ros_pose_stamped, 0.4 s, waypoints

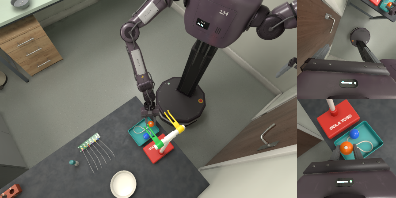R 548 -49 80, 44 36 -82, 63 -78 0, 40. L 286 386 638, 0 0 -100, 0 -100 0, 110. Camera 852 93 1202, -36 -20 -91, -53 85 2
right_pose: {position: {x: 0.5484, y: -0.0487, z: 0.0800}, orientation: {x: -0.900, y: -0.318, z: -0.282, w: 0.101}}
right_gripper: {position: 0.0396}
left_pose: {position: {x: 0.2863, y: 0.3864, z: 0.6380}, orientation: {x: 1.000, y: -0.001, z: -0.001, w: 0.002}}
left_gripper: {position: 0.1100}

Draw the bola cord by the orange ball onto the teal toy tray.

right_pose: {position: {x: 0.5566, y: -0.0693, z: 0.0370}, orientation: {x: -0.899, y: -0.317, z: -0.283, w: 0.101}}
right_gripper: {position: 0.0302}
left_pose: {position: {x: 0.2863, y: 0.3854, z: 0.6384}, orientation: {x: 1.000, y: 0.000, z: -0.001, w: 0.002}}
